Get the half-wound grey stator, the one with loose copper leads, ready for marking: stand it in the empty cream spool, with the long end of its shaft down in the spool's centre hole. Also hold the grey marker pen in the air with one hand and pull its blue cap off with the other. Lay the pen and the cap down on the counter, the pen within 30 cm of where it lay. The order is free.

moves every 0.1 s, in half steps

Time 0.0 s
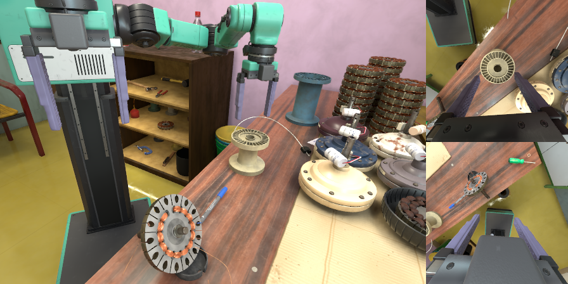C528 R457538329500600500407500463080e385489347 L530560401500600500593500537080e503519468

R497498501 L497498501500500500460
L495500497500502500460
L491504492500506500460
L484510480503514499460
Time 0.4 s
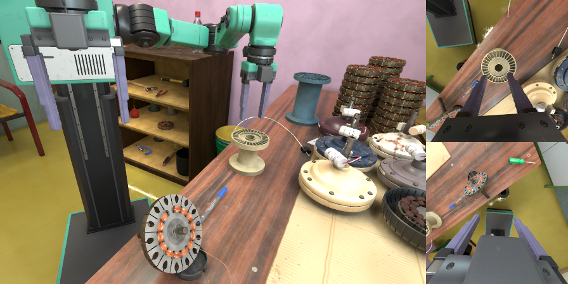C528 R457538329500600500407500463080e385489347 L529561400500600500594500534040e503518468

L478516468506522499500e515494474
L472520455506530499500e520490463
L466524446504534501500e522474459
L464528445504536501500e521464454
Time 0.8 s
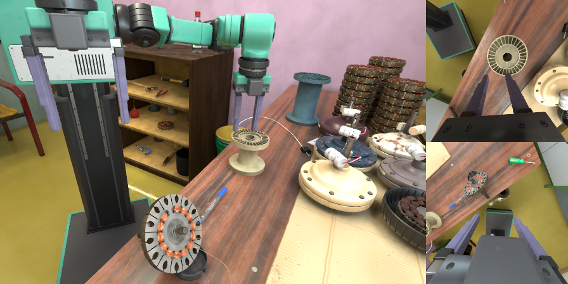C528 R457538329500600500407500463080e385489347 L524566391500600505599499514038e507515460

L466532446506538499500
L465536448506538499500
L465542451504538501500
L470546454503538499500e507448432
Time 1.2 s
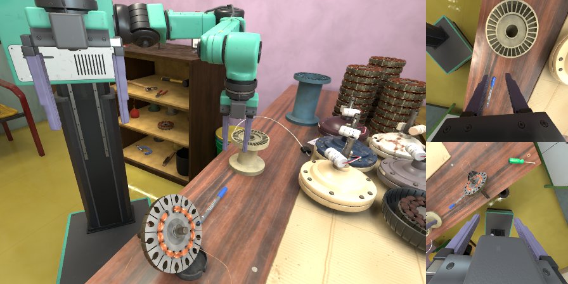C528 R457538329500600500407500463080e385489347 L517576378503599510598499482038e511505447

L472548455503538499500e500444423
L475544457503534499500e494450422
L475542462504530501500e490466424
L480532472502524501500e489478440
